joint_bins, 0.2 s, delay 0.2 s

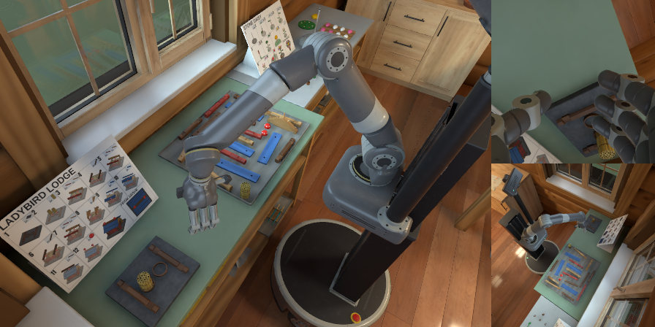R joints -23 35 34 96 -37 57 -100, 455 460 154, 5 13 -99, -85 52 3, 50, tips 0 -38 176, 30 36 178, 0 36 178, -30 36 178. Torso joints 729. Base. Camera 67 841 1025, 33 -57 -75, -84 -55 4

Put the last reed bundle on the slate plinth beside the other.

148 113 130 153 136 122 117 85 128 128 128 128 128 128 128 128 128 128 128 128 128 128 128 128
